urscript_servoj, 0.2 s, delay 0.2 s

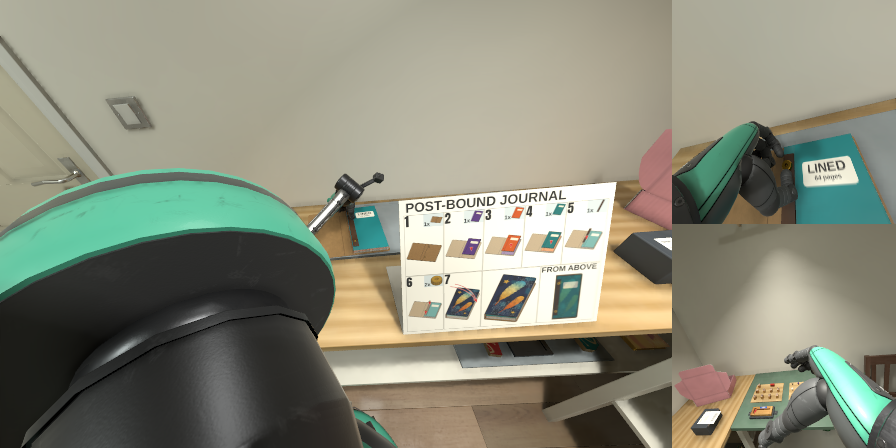R joints 84 118 -32 119 101 -59 72, 379 -427 568, 67 43 -60, 67 -71 24, 96, tips 15 -12 123, 21 106 124, 4 106 125, -13 107 122, -28 104 102. L joints 5 34 22 94 -1 -80 67, 428 609 28, 16 4 -99, -13 -99 -6, 10, tips 18 -30 106, 17 -65 108, 6 -44 74, -10 -40 65, -22 -39 59. Torso joints 270. Base. Head 58 38. Camera 88 73 532, 36 67 -65, 84 -53 -8
servoj([1.4619, 2.0579, -0.5587, 2.0692, 1.7686, -1.0338, 1.2628]) # right
rq_move(0) # right
set_thumb([0.015, -0.012, 0.123]) # right
set_index([0.021, 0.106, 0.124]) # right
set_middle([0.004, 0.106, 0.125]) # right
set_ring([-0.013, 0.107, 0.122]) # right
set_little([-0.028, 0.104, 0.102]) # right
servoj([0.0865, 0.5922, 0.3857, 1.6335, -0.0103, -1.3962, 1.1715]) # left
rq_move(229) # left
set_thumb([0.018, -0.030, 0.106]) # left
set_index([0.017, -0.065, 0.108]) # left
set_middle([0.006, -0.044, 0.074]) # left
set_ring([-0.010, -0.040, 0.065]) # left
set_little([-0.022, -0.039, 0.059]) # left
set_torso([0.270])
set_base([0.000, 0.000, 0.0000])
set_head([1.0111, 0.6633])

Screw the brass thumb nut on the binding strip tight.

servoj([1.4634, 2.0591, -0.5585, 2.0705, 1.7703, -1.0342, 1.2627]) # right
servoj([0.4682, 0.4807, 0.2669, 1.3056, -0.4044, -1.7888, 1.6748]) # left
rq_move(230) # left
set_middle([0.006, -0.044, 0.075]) # left
set_ring([-0.010, -0.041, 0.066]) # left
set_base([0.000, 0.000, -0.0001])
set_head([1.0086, 0.6623])
